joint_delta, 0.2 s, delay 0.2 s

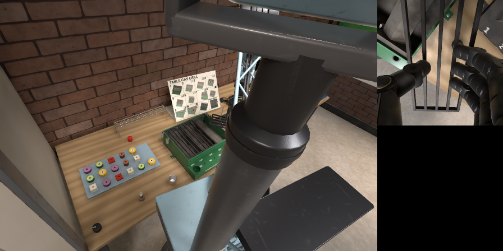R joints 27 37 -15 111 16 33 -10, 542 -386 175, 0 -1 -100, 74 -67 1, 32, tips 0 -27 175, 30 28 178, 0 28 178, -30 28 178. Torso joints 596. Base. Camera -126 310 947, 63 -37 -68, -43 -90 9

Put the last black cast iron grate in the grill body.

R375502438523566497754485t500520493i500489497m500489497r500489497 B500500500
